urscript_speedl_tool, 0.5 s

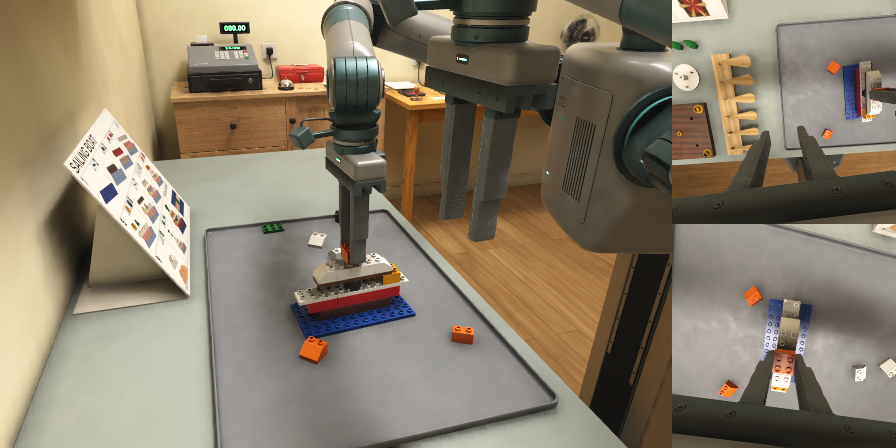R 26 370 696, 0 100 0, -34 0 94, 31. L 131 202 450, 0 100 0, -33 0 94, 43. Camera 1295, 0 42 91, 100 0 0

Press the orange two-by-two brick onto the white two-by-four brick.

speedl(in_tool([0.000, 0.003, 0.015, 0.00, 0.00, 0.00]), a=5) # right
rq_move(254) # right
speedl(in_tool([0.000, 0.000, 0.000, 0.00, 0.00, 0.00]), a=5) # left
rq_move(170) # left
